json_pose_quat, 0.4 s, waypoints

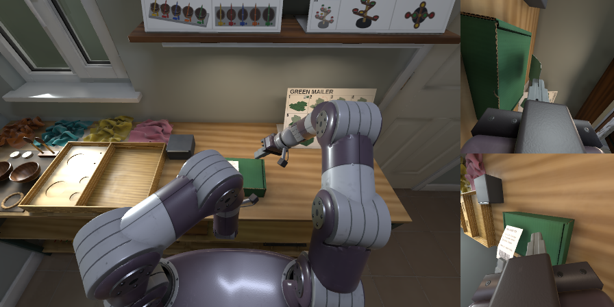R 521 -116 141, 19 56 -81, 19 -83 -53, 0. L 422 5 146, 97 -4 -24, 24 -1 97, 0. Base. Head 0 50. Camera 19 -1 749, 64 0 -77, 0 -100 0
{"right": {"position": [0.521, -0.116, 0.141], "rotation": [0.288, -0.948, -0.066, -0.120], "gripper": 0.000}, "left": {"position": [0.422, 0.005, 0.146], "rotation": [0.444, 0.566, 0.546, 0.429], "gripper": 0.000}, "base": [0.000, 0.000, 0.000], "head": [0.001, 0.871]}

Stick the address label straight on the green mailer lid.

{"left": {"position": [0.423, -0.046, 0.122], "rotation": [0.444, 0.570, 0.550, 0.420]}}
